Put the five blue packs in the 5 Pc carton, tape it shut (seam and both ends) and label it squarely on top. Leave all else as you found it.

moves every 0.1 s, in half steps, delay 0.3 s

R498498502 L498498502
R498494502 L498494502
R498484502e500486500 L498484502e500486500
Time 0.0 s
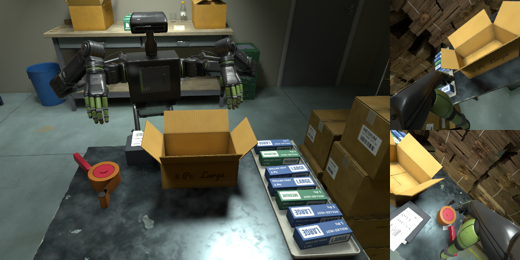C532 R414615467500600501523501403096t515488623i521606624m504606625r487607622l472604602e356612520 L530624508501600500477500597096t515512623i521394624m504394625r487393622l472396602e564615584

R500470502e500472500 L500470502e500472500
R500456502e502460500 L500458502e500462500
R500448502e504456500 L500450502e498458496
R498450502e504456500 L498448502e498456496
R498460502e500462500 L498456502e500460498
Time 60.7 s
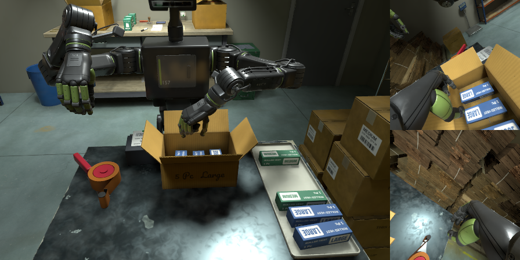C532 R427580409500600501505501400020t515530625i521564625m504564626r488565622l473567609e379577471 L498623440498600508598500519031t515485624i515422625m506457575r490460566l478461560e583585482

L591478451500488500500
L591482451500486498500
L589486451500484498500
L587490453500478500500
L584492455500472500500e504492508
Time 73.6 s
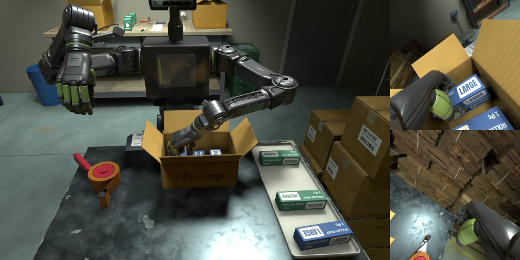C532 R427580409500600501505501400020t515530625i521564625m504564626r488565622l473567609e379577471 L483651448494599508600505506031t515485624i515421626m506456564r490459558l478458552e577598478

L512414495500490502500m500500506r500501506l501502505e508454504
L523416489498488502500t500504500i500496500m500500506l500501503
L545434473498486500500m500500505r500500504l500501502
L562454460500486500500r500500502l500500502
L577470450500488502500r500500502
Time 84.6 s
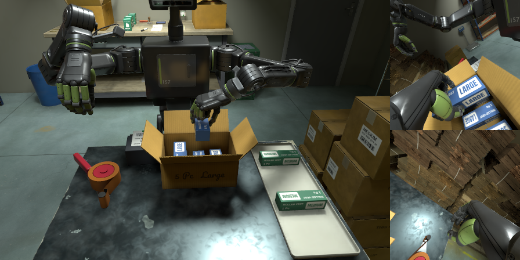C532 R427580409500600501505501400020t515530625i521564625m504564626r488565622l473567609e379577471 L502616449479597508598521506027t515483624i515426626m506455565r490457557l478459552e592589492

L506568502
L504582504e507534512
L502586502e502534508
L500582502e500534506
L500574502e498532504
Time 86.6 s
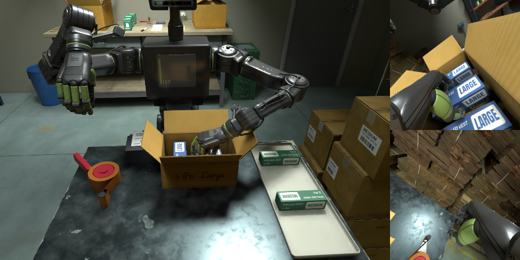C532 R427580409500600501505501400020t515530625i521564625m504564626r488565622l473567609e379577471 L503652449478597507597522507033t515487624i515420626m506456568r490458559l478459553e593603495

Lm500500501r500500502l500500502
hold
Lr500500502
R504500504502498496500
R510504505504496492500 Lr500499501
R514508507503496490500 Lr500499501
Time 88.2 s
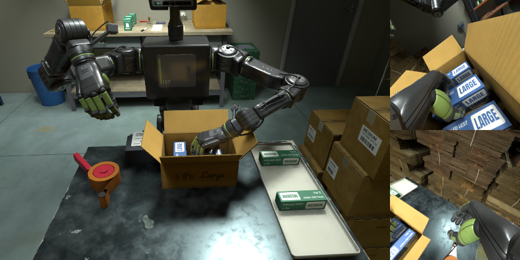C532 R443585415535592520522512403020t515530625i521564625m504564626r488565622l473567609e377583472 L503652449478597507597522507033t515486624i515420626m506457574r490460566l479461559e593603495

R538470534527494446500e486524509
R532460532531494444500e488526509
R524450529535496442500e490530509
R513442525539498438500e487532513
R501434520541498438500e485528515
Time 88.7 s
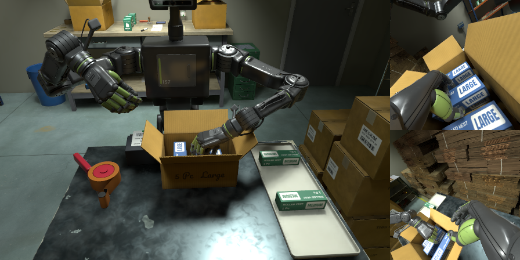C532 R455579425568560541537520409020t515530625i521564625m504564626r488565622l473567609e373589474 L503652449478597507597522507033t515486624i515420626m506457574r490460566l479461559e593603495

R489426513544500435500e487526513
R474422503550500435500e485528517 L500498502
R460420494554500433500e485530519
R445424485556502433500e483528521
R435430478560500434500e483528523
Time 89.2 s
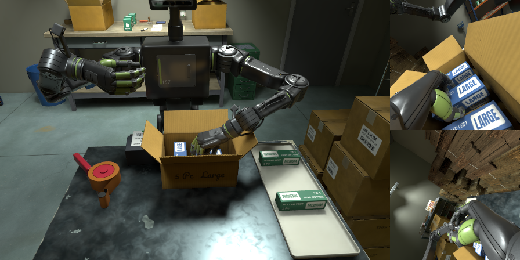C532 R457558430585494553552527419020t515530625i521564625m504564626r488565622l473567609e369596478 L503652449478597507597522507033t515486624i515420626m506457574r490460566l479461559e593604495

R424438472564496434500e483528525
R418450469568494436500e482526527
R414466463573492438500e480520529
R414482461575488438500e478518533
R420500461575486440500e480518533
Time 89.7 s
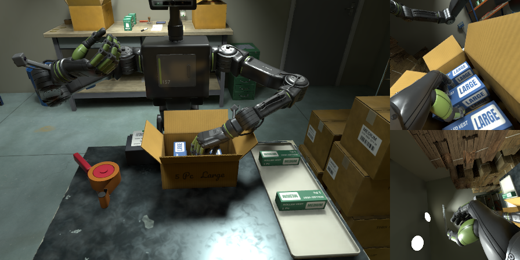C532 R436536421553418523574531440020t515530625i521564625m504564626r488565622l473567609e363605486 L503652449478597507597522507033t515486624i515420626m506457574r490460566l479461559e593603495

R430518460577482444500e480516533
R440534461577480446500e480514535
R452552467577478448500e482508533
R466566474579476449500e482506535
R481576481579476451500e482504533
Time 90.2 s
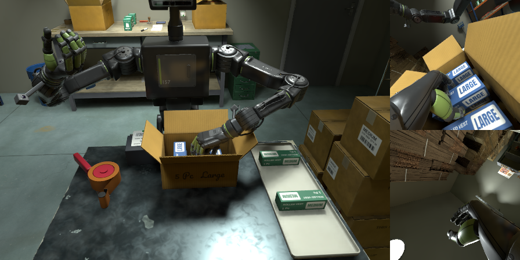C532 R415536408508407465593520468020t515530625i521564625m504564626r488565622l473567609e358608494 L503652449478597507597522507033t515486624i515420626m506457574r490460566l479461559e593604495

R496584492578474455500e486502533
R510590505576474460500e484502533
R521592519576474462500e486496531
R530592530576474464500e486496531
R539590544574474468500e488492527
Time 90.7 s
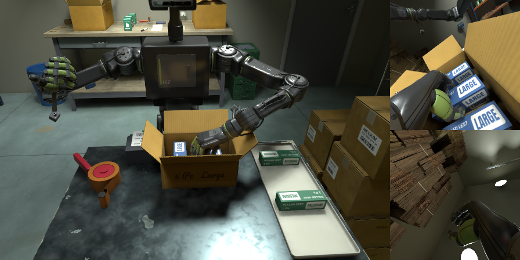C532 R408559400491457410599489495020t515530625i521564625m504564626r488565622l473567609e353610503 L503652449478597507597522507033t515486624i515420626m506457574r490460566l479461559e593604495

R543584556571474472500e488490527
R546576565569474474500e489490523
R548568573567474478500e491488519
R547560581563476482500e491490521
R543550584559478485500e493492518
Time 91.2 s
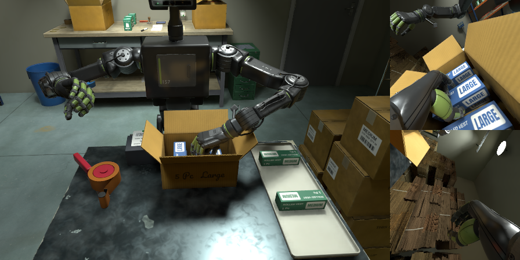C532 R419586410512526404591460501020t515530625i521564625m504564626r488565622l473567609e349608512 L503652449478597507597522507033t515486624i515420626m506457574r490460566l479461559e593603495

R541544586557478485500
R537534584551478487500
R531526582548480491500
R527520579544482493500
R522516573540484494500
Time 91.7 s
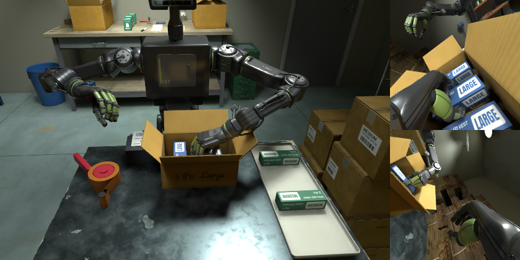C532 R431604434538569438584447493020t515530625i521564625m504564626r488565622l473567609e347605517 L503652449478597507597522507033t515486624i515420626m506457574r490460566l479461559e593603495

R518510565534484494500
R515506557530486496500
R513502547524488497500
R508502540520490499500
R506500530514494499500
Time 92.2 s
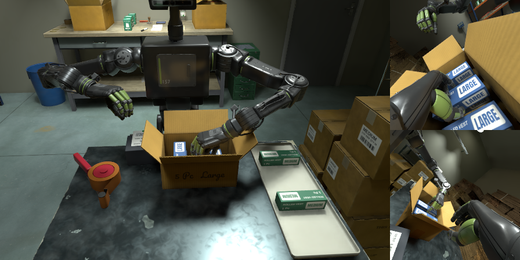C532 R438609455550583474583446486020t515530625i521564625m504564626r488565622l473567609e345601521 L503652449478597507597522507033t515486624i515420626m506457574r490460566l479461559e593603495

R505498520510496499500
R503498512
hold
hold
hold
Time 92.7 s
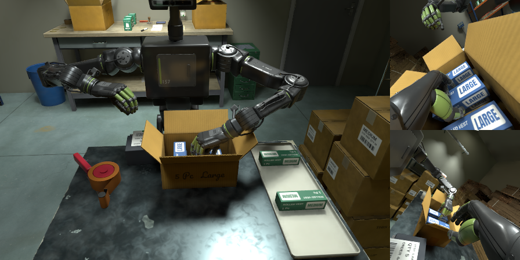C532 R440610463552585490583447483020t515530625i521564625m504564626r488565622l473567609e345600522 L503652449478597507597522507033t515486624i515420626m506457574r490460566l479461559e593603495

hold
hold
R504498502
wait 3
R500508504 L500484502
R500520504 L502468502
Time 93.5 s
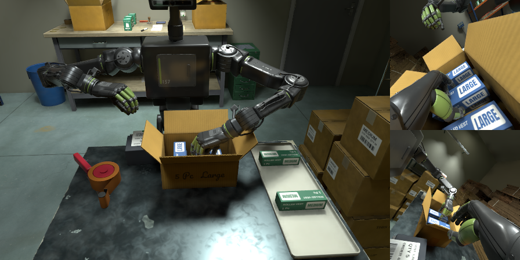C532 R440610463552585490583447483020t515530625i521564625m504564626r488565622l473567609e345601522 L503652449478597507597522507033t515486624i515420626m506457574r490460566l479461559e593603495

R502532504 L502444504
R502538502 L504426504
R500534502 L512412503500502502500
R500524502 L524408503
R500512504 L540412502498500504500e517466519
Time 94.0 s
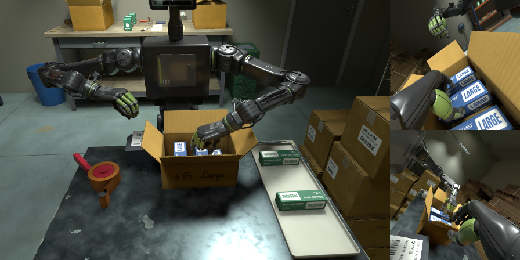C532 R440615463552585490583447483020t515530625i521564625m504564626r488565622l473567609e345601523 L503643449478597507597522507033t515486624i515420626m506457574r490460566l479461559e594601495

L554420501e522466527
L570438500496500504500
R502498502 L582458499496500506500
L592478499498500506500
L598490496496500506500
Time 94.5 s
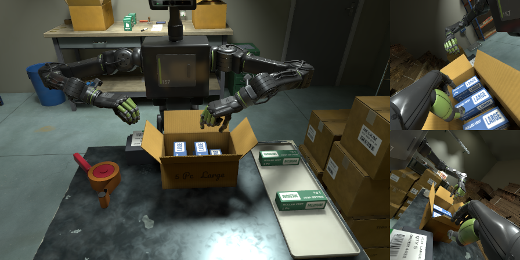C532 R440620464552585490583447483020t515530625i521564625m504564626r488565622l473567609e345601524 L513621449475597505597524507033t515486624i515420626m506457574r490460566l479461559e598592499

L602494496496500506500
L602498496496500504500e516498537
L600504496496500504500e514494535
L596514497496500504500
L592528497498500504500
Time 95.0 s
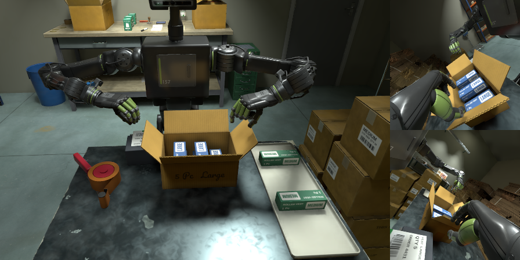C532 R440620463552585490583447483020t515530625i521564625m504564626r488565622l473567609e345602524 L539616448469595502595531506033t515486624i515420626m506457574r490460566l479461559e604592512

L588538497498498506500
L580544497496498504500
L568542498496500504500
L550530499
L532520498
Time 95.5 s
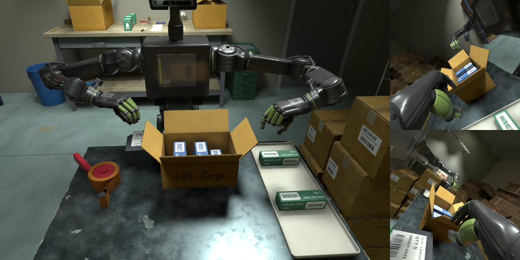C532 R440620463552585490583447483020t515530625i521564625m504564626r488565622l473567609e345602524 L565623446464593499593536506033t515486624i515420626m506457574r490460566l479461559e607593518

L514508499
hold
hold
L498498502
hold
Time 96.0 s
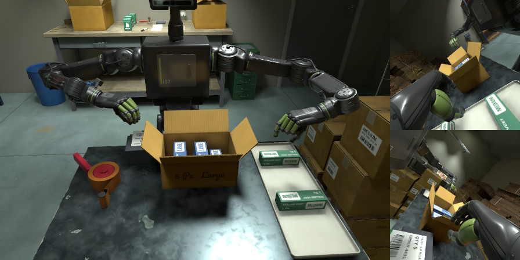C532 R441620463552585490583447483020t515530625i521564625m504564626r488565622l473567609e345602524 L575630446462593498592538506033t515486624i515420626m506457574r490460566l479461559e606596518

hold
R498498500
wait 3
Lt500502500i500497499m500500501
Lt500513501i501484498m499498511r499500506l500501501
Lt500531496i503466491m498474534r498491529l501502514
Lt500542487i505458485m497435539r495457548l497480540
Lt500536483i505469487m499420523r497423538l492438540
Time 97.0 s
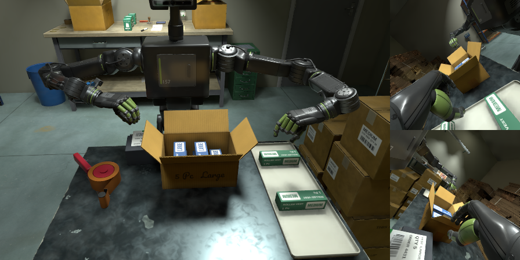C532 R440620463552585490583447483020t515530625i521564625m504564626r488565622l473567609e345602524 L575630446463593498593537506034t515487624i515419625m506457574r490460566l479461559e606596518

Lt499522486i504481489m500439503r499423513l488416512
Lt500509491i502492494l493434489
Lt500504496m500488495r502481492l499470482
Lm500494497r500490494l501492491
R500506502 L498504502t500501499r500493496l500495494
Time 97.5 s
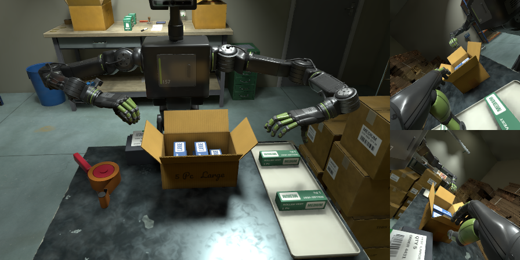C532 R440620463552585490583447483020t515530625i521564625m504564626r488565622l473567609e345602524 L575630446463593498593537506096t515534609i521373609m504377612r487385613l469393600e606596518

R504518504 L496514500
R510534503 L490528499498500500500
R518550503 L482542497
R530548502500498502500 L472538496500500498500
R544526501500498504500 L458518496500500496500
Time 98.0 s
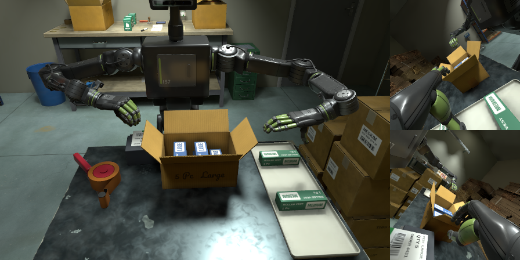C532 R441623464552585490583447483020t515530625i521564625m504564626r488565622l473567609e345603524 L574632446463593498593537505096t515536606i521371607m504370608r487369604l469376584e606596518

R558504503500496508500 L444496497500500492500e502488500
R568488504501494512500 L434480498501500486500e500486494
R574482504501494516500m500501500 L428472498501500480500e497486490
R576486504501494518500 L422476498501500476500
R574496504501492520500m500502500 L418482497501500474500
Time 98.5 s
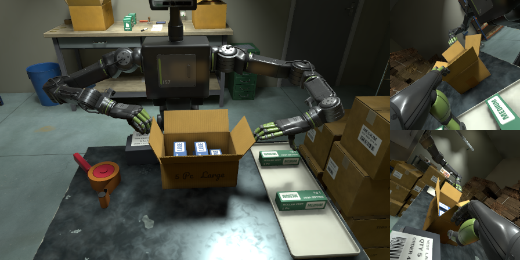C532 R454630464547588492587452486020t515530625i521564625m504564625r488565622l473567609e352617512 L562637444469595498595531505096t515536606i521371607m504370608r488369604l469375583e606597517

R572504502501490524500 L414484497502500472500
R564514502501488526500m500504501 L412482497503500474500
R554524503502488528500i500506502 L410478497501500480500i500498499
R540528504501488526500i500507502 L408480499499500486500i500499500m499496498e471482446
R526530503501490524500i500508502m500503501 L408482499500500492500m499495498e467484446
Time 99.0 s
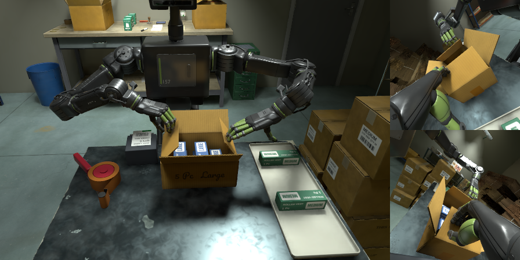C532 R472630465531595497595469493017t515529625i521559624m504563625r488565622l473567609e367622491 L543633443491600499599509505096t515536606i521371607m504373609r488369604l469375583e604594510

R514526501501492520500i501507502 L410486497m500499499e465492448
R508518502501494514500m500501500 L414492497e463494450
R504514502500496506500i500499500m500498500 L422506496m500501501
R500508502500498502500i500497499 L432520498
Rt500502499 L446532499
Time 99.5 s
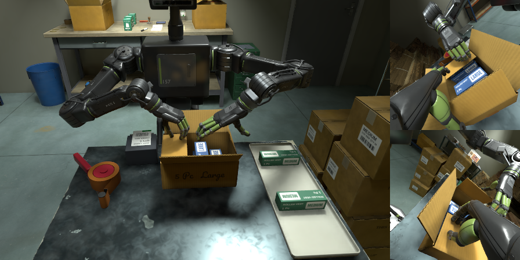C532 R479637465509600500600491502024t515528625i521567626m504567626r488565622l473567609e383621476 L519629442500600499600500505096t515536606i521370607m504368607r488369604l469375583e595590496

L462542498
L476548499500500500500
Rt500502500 L488550501
L496544502
L500534500
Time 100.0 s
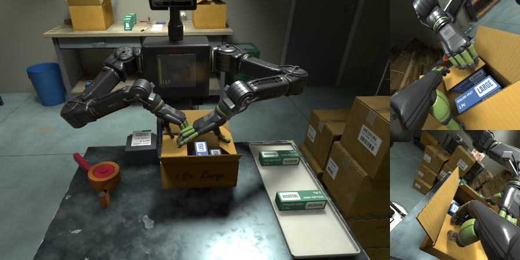C532 R480638465506600500600494503021t515529624i521565626m504564626r488565622l473567609e385621474 L504636441500600499600500505096t515537606i521370607m504369608r488369604l469375583e587593487

L502524502t500499501
hold
hold
hold
R500488502t499500500
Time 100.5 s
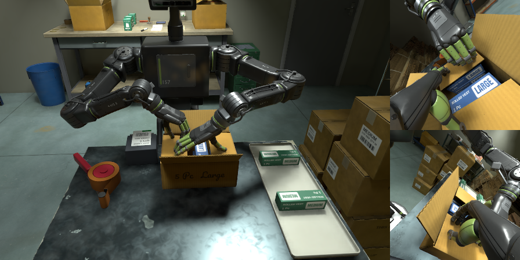C532 R479638465507600500600493503020t515530624i521565626m504564626r488565622l473567609e385621474 L502645441501600499600499505096t515537606i521370607m504369608r488369604l469375583e586597485

R500468504
R503442512t500499500
R507424524 Lm500501500
R514424541
R521432559500500502500
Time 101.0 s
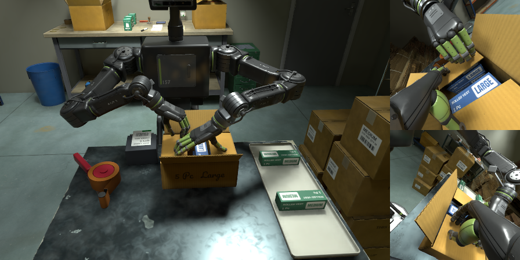C532 R480634465507600500600493503020t514530624i521565626m504564626r488565622l473567609e385619473 L502644441500600499600500505096t515537606i521370607m504369608r488369604l469375583e586597485

R526450575499500510500 Lm500502501
R527468589499498518500
R526486597499498526500 Lt501499501
R522500599500498530500
R519518591499498524500 Lm500502502
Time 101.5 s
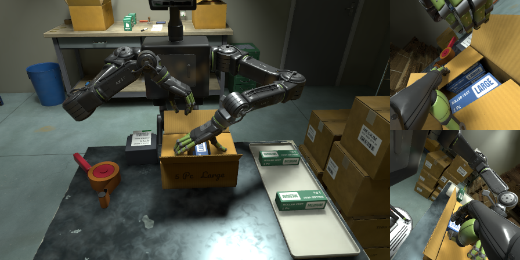C532 R484617480501600499600499503021t515529624i521565626m504564626r488565622l473567609e394608465 L502644441500600499600500505096t515537606i521370607m504369607r488369604l469375583e586597486

R514536575499498516500
R509554550500498508500 Lm500503502
R503562522
R498552492
R494534468500500500500 Lm501504502
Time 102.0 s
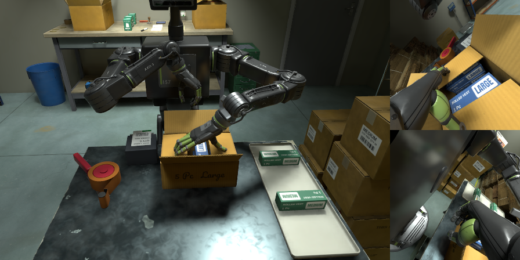C532 R489622503480598498598520505021t515529624i521565626m504564626r488565622l473567609e418596458 L502644441500600499600500505096t515536606i521370607m504368607r488369604l469375583e586597486

R497506452
R499484444
R500476438 Lt500499501m500504503
R500478436
R500484434l498499500
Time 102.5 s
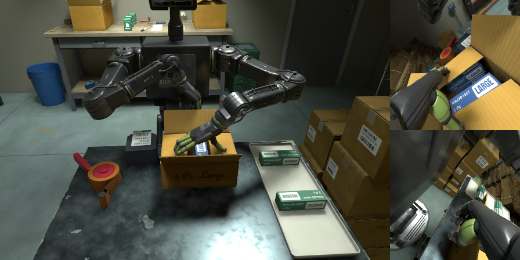C532 R489631497480598498598520506021t515529624i521565626m504564626r488565622l473567609e414603459 L502644441500600499600500505096t515537606i521370607m504369608r488369604l469375583e586597486

R502492436
R502506438
R503518440500500500500
R501530446l496500500
R501536454l495501500 Lm501504502
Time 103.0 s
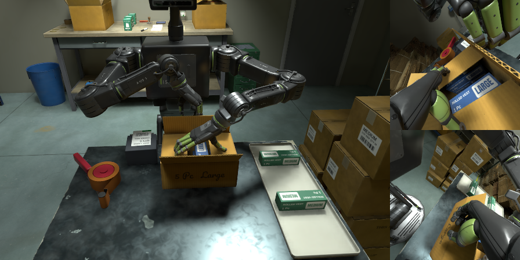C532 R489628480480598498598520506020t515529624i521565626m504564626r488565622l474567609e408601460 L502644441500600499600500505096t515537606i521370607m504369608r488369604l469375583e586597486

R500534466l495501500
R499528480r499503501l499500500 L504506502502500500500
R498518492500502502500m500501500r499504501 L504506502t502499501
Rr499505501l501500500
Rm499503501r499504501l501500500
